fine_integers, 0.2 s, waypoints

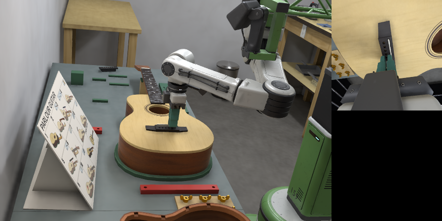R 660 149 1003, -1 0 -100, 0 -100 0, 7. Base. Camera 969 1391 1624, -20 -89 -41, -98 16 12
65954,14923,100340,-31373,6,135,733,0,0,0

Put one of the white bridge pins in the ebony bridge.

65965,14913,100311,-31369,6,100,2163,-1,0,2
